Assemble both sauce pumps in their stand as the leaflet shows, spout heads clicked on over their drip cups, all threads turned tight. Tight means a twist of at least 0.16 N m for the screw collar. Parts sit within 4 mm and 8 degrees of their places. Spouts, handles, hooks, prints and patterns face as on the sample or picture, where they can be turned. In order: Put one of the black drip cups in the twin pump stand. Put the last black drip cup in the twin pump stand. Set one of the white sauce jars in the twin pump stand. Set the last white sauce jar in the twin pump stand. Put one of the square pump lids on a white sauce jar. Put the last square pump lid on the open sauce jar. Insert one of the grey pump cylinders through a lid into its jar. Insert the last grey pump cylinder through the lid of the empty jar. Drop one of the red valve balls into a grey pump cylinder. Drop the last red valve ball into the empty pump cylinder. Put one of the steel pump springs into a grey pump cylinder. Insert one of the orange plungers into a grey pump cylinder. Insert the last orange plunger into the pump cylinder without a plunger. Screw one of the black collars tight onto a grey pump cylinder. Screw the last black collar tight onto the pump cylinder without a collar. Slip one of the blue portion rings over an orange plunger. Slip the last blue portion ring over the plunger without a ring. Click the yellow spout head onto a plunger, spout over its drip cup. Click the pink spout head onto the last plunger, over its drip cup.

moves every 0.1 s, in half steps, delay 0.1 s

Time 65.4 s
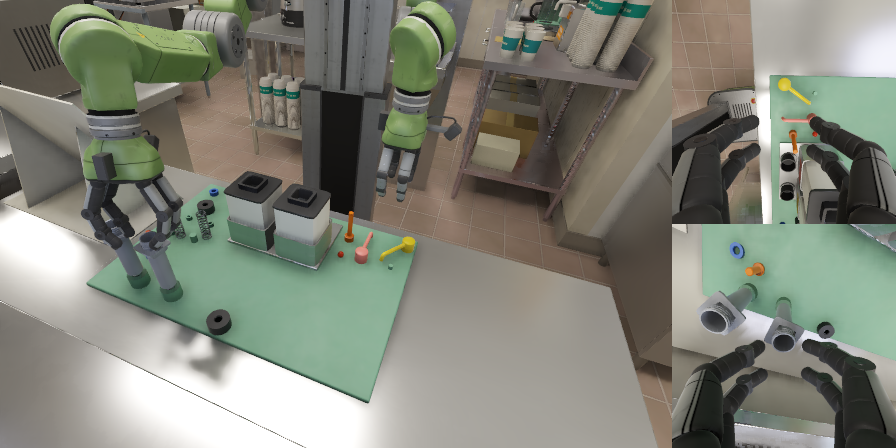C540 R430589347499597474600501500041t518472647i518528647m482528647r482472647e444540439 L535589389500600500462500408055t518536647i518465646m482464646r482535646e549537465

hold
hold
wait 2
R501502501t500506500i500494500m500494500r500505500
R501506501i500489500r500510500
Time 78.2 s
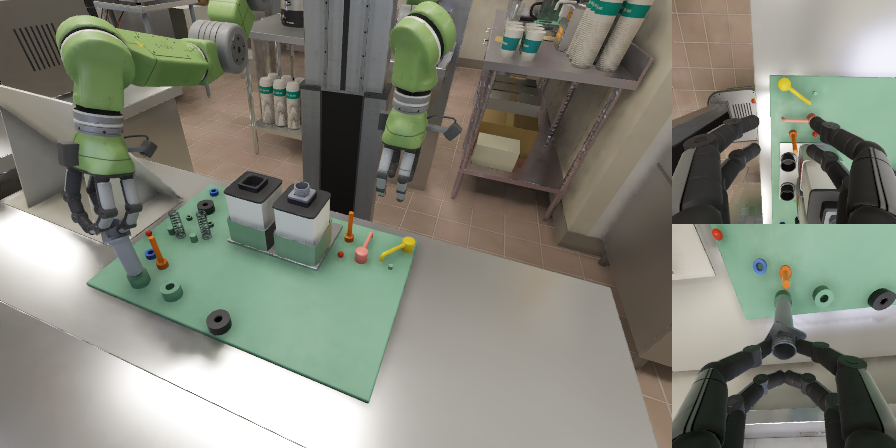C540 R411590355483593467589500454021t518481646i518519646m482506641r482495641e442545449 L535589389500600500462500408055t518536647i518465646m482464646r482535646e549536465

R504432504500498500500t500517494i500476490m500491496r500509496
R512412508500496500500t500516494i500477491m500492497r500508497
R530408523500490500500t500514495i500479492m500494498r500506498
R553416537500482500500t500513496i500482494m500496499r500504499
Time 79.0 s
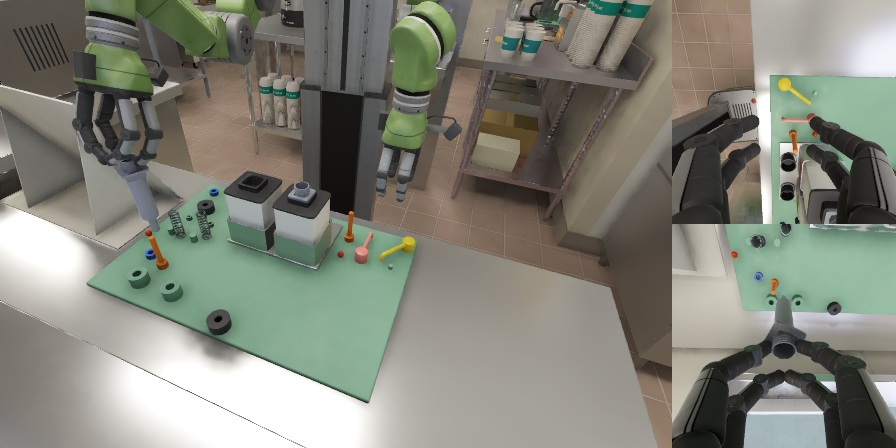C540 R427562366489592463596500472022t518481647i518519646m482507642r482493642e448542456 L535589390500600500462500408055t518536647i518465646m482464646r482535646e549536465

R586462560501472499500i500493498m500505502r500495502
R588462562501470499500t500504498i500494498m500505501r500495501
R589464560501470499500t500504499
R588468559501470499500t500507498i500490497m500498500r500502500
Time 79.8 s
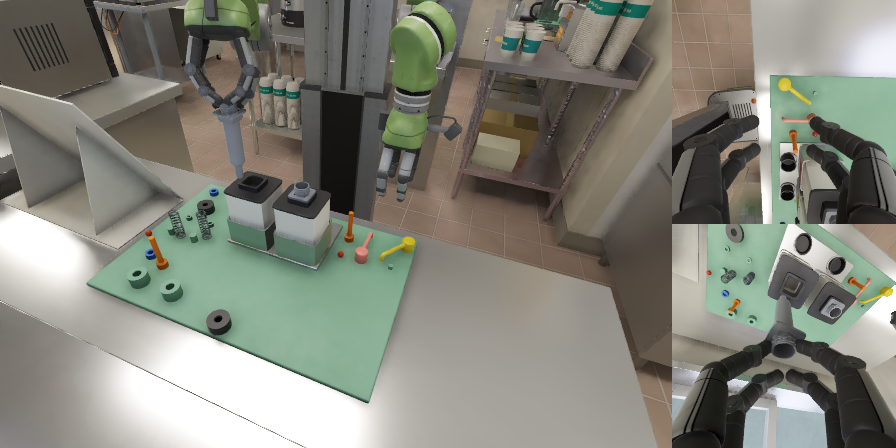C540 R462550389504592462599500511022t518481646i518519646m482507642r482494642e456540474 L535589389500600500462500408055t518536647i518465646m482464646r482535646e549536464

R512516508t500510497i500487496m500500501r500500501
Rt500508498i500489497m500502501r500498501
R500500503t500506498i500491497m500504501r500496501
Rt500505498i500493498m500505501r500495501
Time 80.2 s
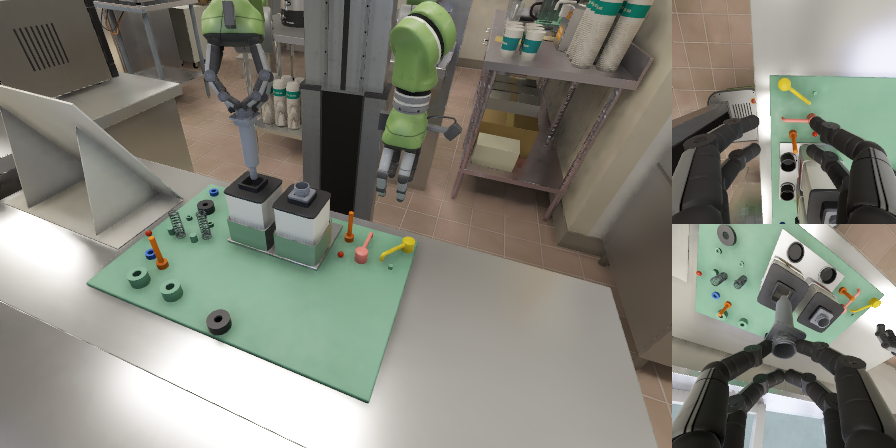C540 R465553390506592462599499514022t518481647i518520647m482508643r482492643e456542475 L535589389500600500462500408055t518536647i518465646m482464646r482535646e549536464

Rt500504499i500495499m500506502r500494502
R499502504501498501500t500503499m500505502r500495502
R499508504t500504499
R499518504500498503500m500501500r500499500
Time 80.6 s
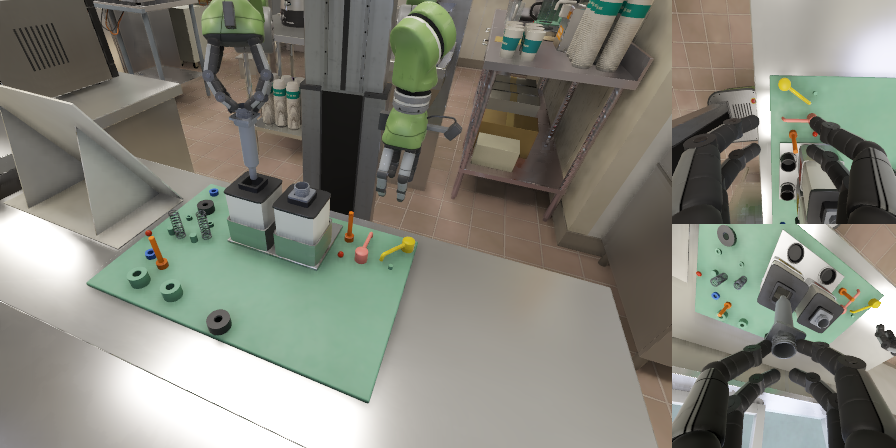C540 R464553391506593463599500515024t518481647i518520647m482514645r482486645e456542476 L535589390500600500462500408055t518536647i518465646m482464646r482535646e549536465

R499526501
R500540503
R500556503i500494498
R500576503t500505499i500492498m500499500r500501500
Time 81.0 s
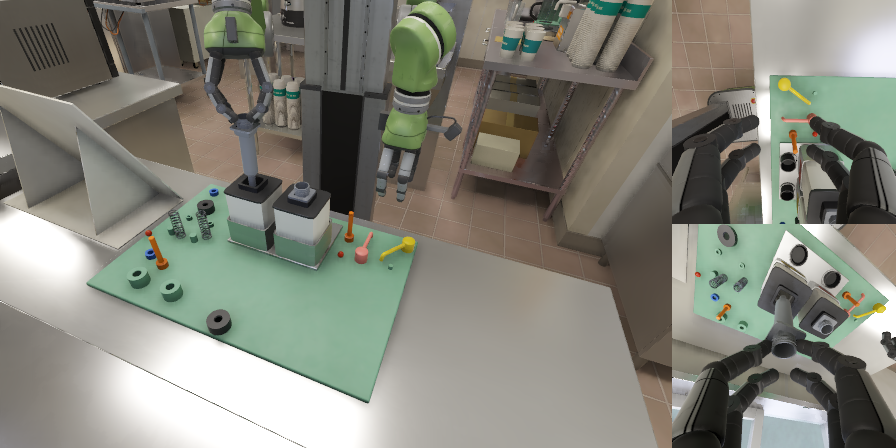C540 R464561391505593463599501516024t518481647i518520647m482514645r482486645e456547478 L535589389500600500462500408055t518536647i518465646m482464646r482535646e549536464

R500588503t500505498i500491497m500498499
R500576503r500502499
R500556503i500493498m500500501r500501500
R499536504r500499500
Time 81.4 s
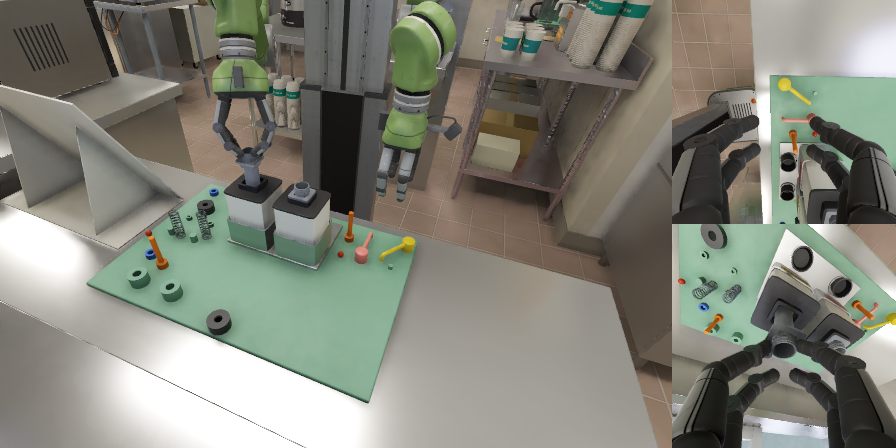C540 R464577391505593463599501515023t518481647i518520647m482513644r482487645e455553484 L535589389500600500462500408055t518536647i518465646m482464646r482535646e549536464

R499524504t500507498i500490497m500497499r500503499
R500510503
Ri500491497m500498499r500502500
Rt500506498i500492497m500501500r500499500
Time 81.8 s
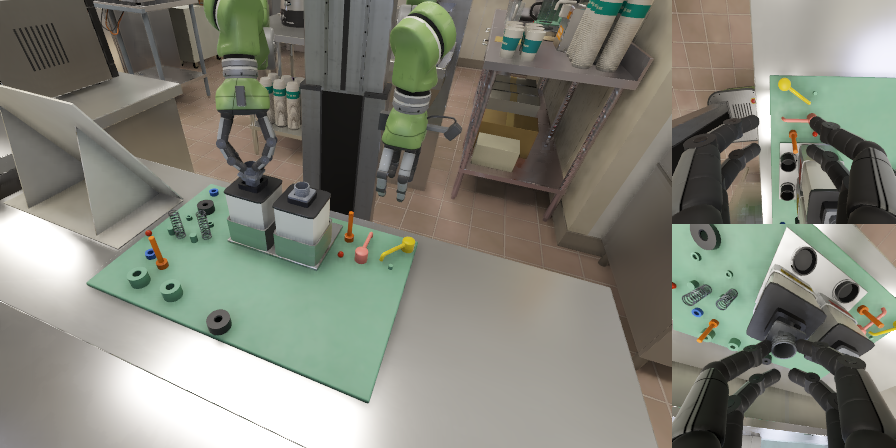C540 R464582391505593463599501515023t518481647i518520647m482511644r482489644e455554485 L535589389500600500462500408055t518536647i518465646m482464646r482535646e549536464

Rt500505499i500493498m500502501r500498501
Rt500503499i500495498m500504501r500496501
R500502503499502499500i500495499
R500504503m500503501r500497501
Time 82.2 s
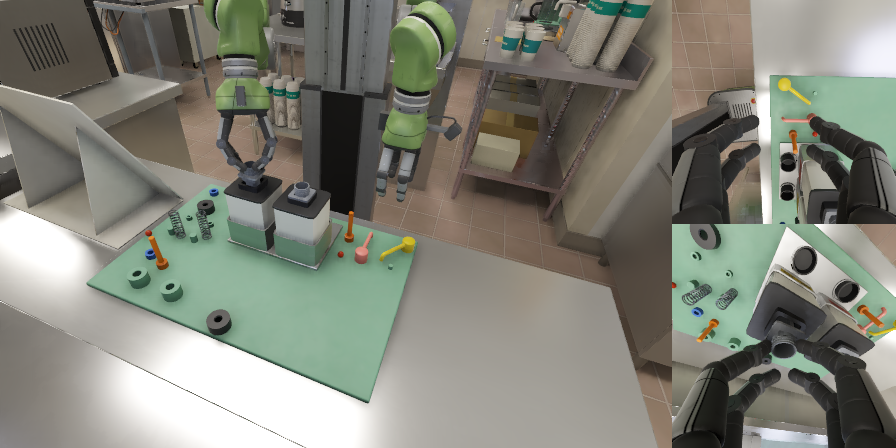C540 R464582391505593463599501515023t518480647i518520647m482513645r482487645e455554485 L535589389500600500462500408055t518536647i518465646m482464646r482535646e549536464

R500506503t500505498i500494498m500500501r500500501
R501508501t500507498i500490497m500496499r500504499
R501512501500502500500i500489496m500495498r500505498
R500514503i500490497
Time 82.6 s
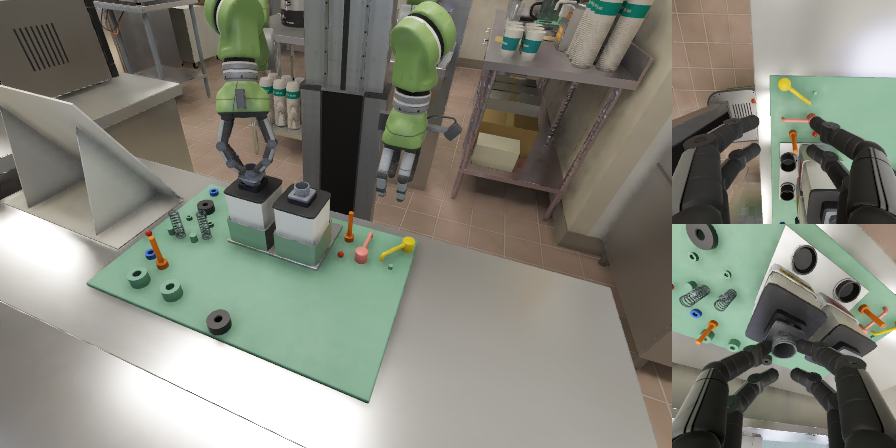C540 R464584391505593463599500514023t518481647i518520647m482513645r482487645e455554486 L535589389500600500462500408055t518536647i518465646m482464646r482535646e549536464

R500512503t500505498i500492498m500501500r500499500
R500508503t500504498i500494498m500503501r500497501
Rt500504499i500495499m500504502r500496502
Rr500498501
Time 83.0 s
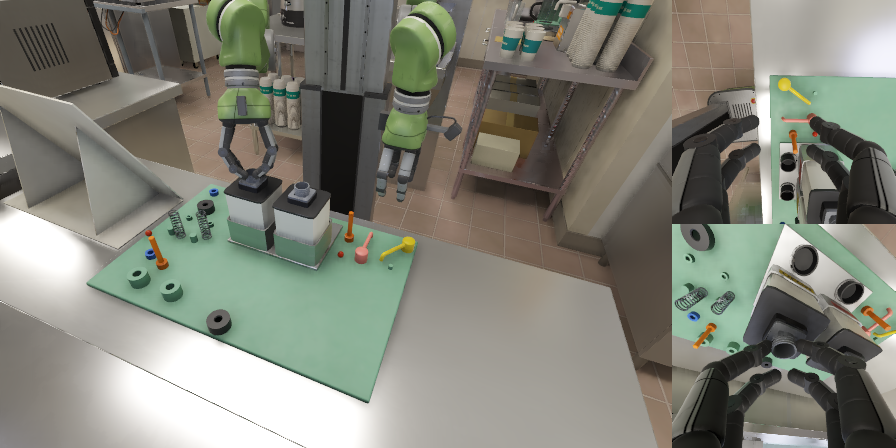C540 R464586391505593462599500514023t518481647i518520647m482513645r482488645e455555486 L535589389500600500462500408055t518536647i518465646m482464646r482535646e549536464

Rt500507498i500489497m500497499r500503499
hold
Rt500505498i500493498m500498499r500502499
Rt500502500i500498500m500502501r500499501
Rt500499500i500501500m500504501r500497501
Rt500498500i500502500m500504501r500496501
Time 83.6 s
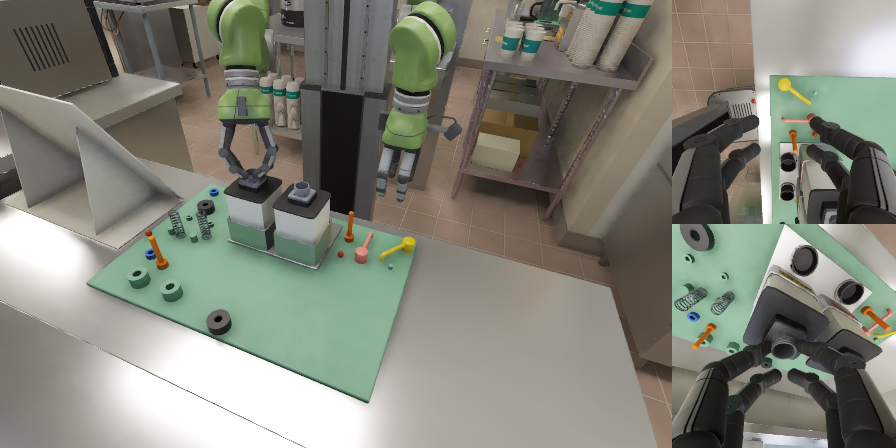C540 R464586391505593463599500514024t518480647i518520647m482512645r482489645e455555486 L535589389500600500462500408055t518536647i518465646m482464646r482535646e549536464

Rt500498500i500502500m500504501r500496501
Rt500497500i500503500m500504501r500496501
Rt500495500i500506500m500508501r500491501
Rt500492500i500508500m500512501r500487501
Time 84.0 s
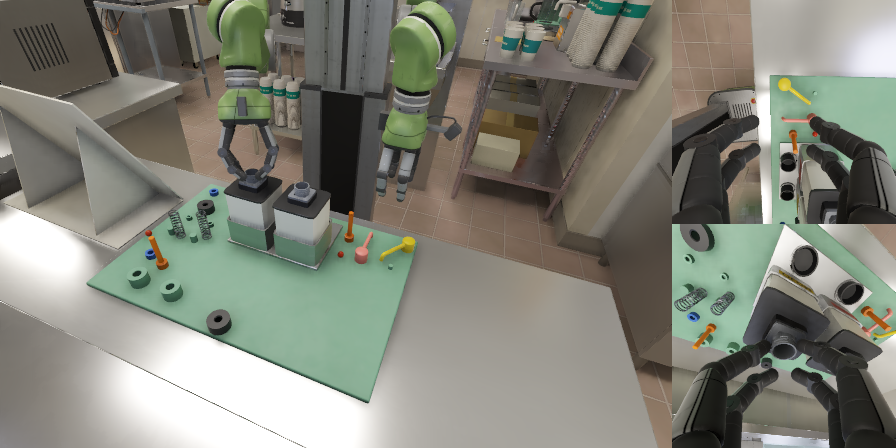C540 R464586391505593463599500514029t518477647i518523647m482517646r482484646e455555487 L535589389500600500462500408055t518536647i518465646m482464646r482535646e549536464

R500496503i500506499
Rt500497499m500507500r500493500
Ri500501500
Rr500498500
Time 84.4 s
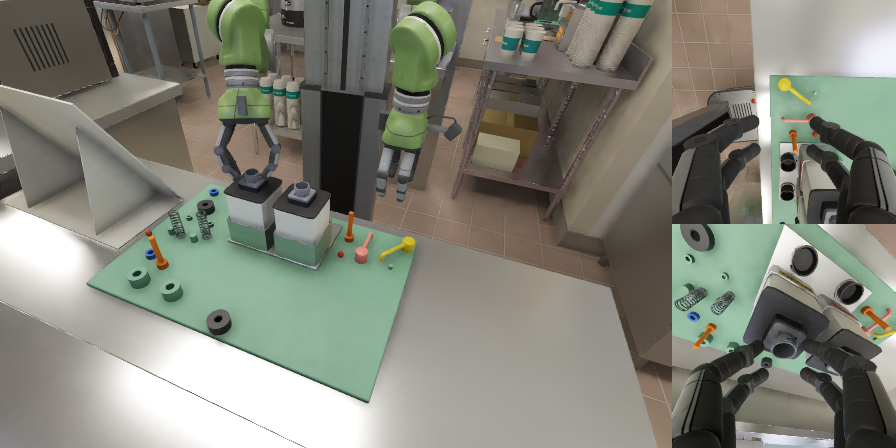C540 R464586391505593463599500514042t518471646i518529646m482528647r482472647e455555487 L535589389500600500462500408055t518536647i518465646m482464646r482535646e549536464

hold
R499496501 L500496503t500497500i500502500m500503500r500497500
R497484503 L497484500t500492500i500508500m500508500r500492500
R493470504 L490476496499504501500t500488500i500512500m500512500r500488500e497504489
R478456512506500500500e498482487 L474498484500514503500t500488500i500512500m500512500r500488500
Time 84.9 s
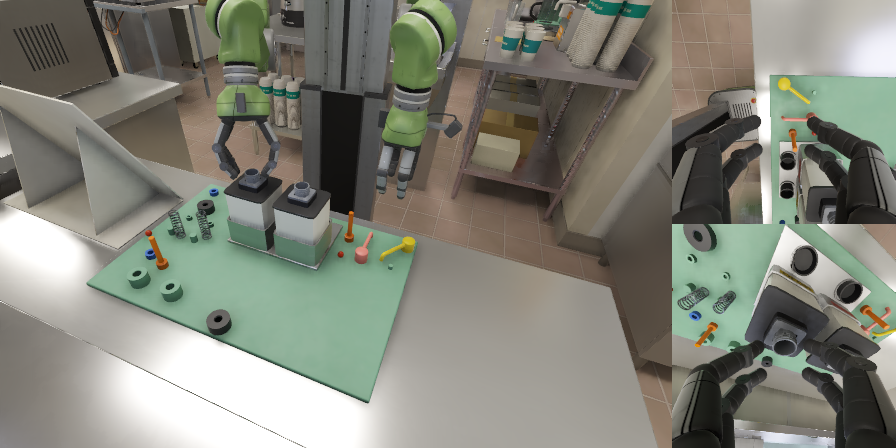C540 R463583391505593462599500514043t518471646i518530647m482529647r482471647e455554486 L534586389500600500461500408042t518529647i518471646m482471647r482529646e549536464

R459450519510500501500 L457530473501524501500t500493500m500508500r500493500
R445460522511500503500 L448552467501528501500t500496499i500505499m500506499r500494499e486528456
R441476524513500501500 L445566464499528501500t500498500i500501500m500501500r500499500e485536458
R451484519510500501500 L445570464499528501500t500499500m500501500r500499500e482528458
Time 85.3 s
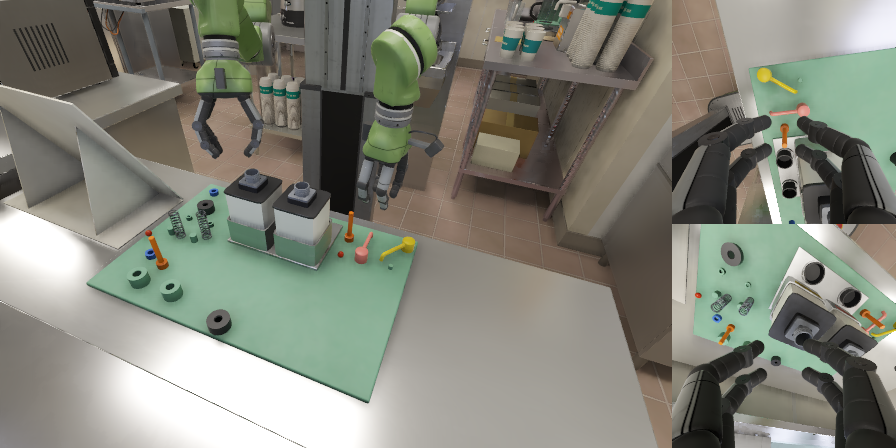C540 R453575396505595470599500514043t518471646i518530647m482529647r482471647e454550483 L524596382499600501444501417026t518521646i518479646m482479646r482521646e546542455

R468490513507500501500 L447570466500528503500t500496499i500505499m500505499r500495499
R486496509 L454568473500524503500t500499500i500501500m500501500r500499500
R497498506 L464562477497520503500t500499500i500501500m500501500r500499500
L477548486497514503500t500496499i500505499m500505499r500495499
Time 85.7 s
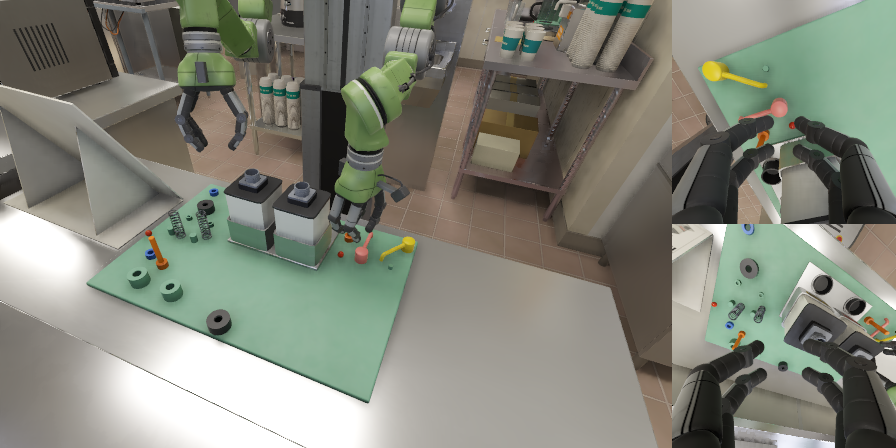C540 R449574397504596473599500514043t518471646i518530647m482529647r482471647e453549483 L514611375499600502430501428023t518519646i518480646m482481646r482519646e542545446

L487532493t500500501i500500501m500500501r500500501
L494516497499502501500t500497499i500505499m500505499r500495499
Lt500502501i500499501m500498501r500502501
hold
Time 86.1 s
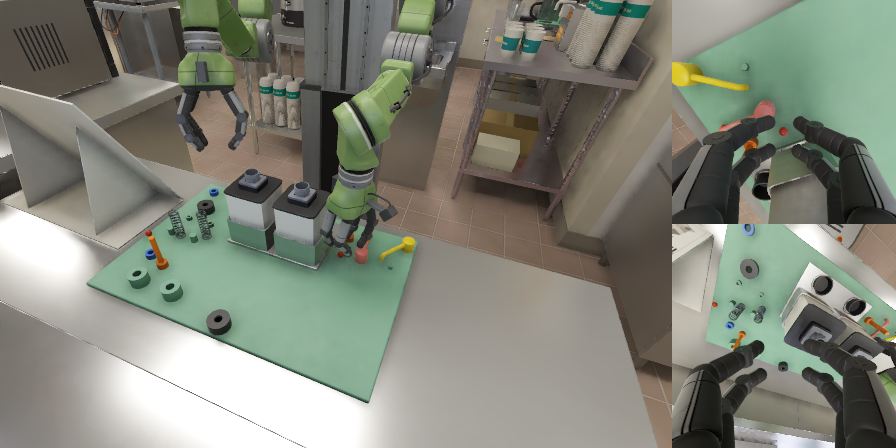C540 R449574397504596473599500514043t518471646i518530647m482529647r482471647e453549483 L512615374498600502428500431018t518517646i518483646m482483646r482517646e541546445

Li500498501
Lt500506500i500496500
Lt500509502i500494501
Lt500509501i500494501
Lt500509501i500494501
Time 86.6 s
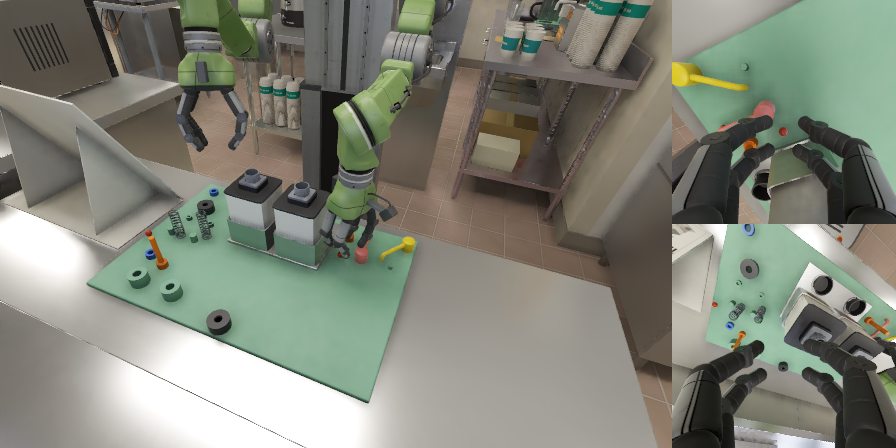C540 R449574397504596473599500514043t518471646i518530647m482529647r482471647e453549483 L512615374498600502428500431033t518526648i518477647m482482647r482518647e541546445

Lt500509501i500494501
Lt500509501i500494501
Lt500509500i500494501
Lt500509500i500494501
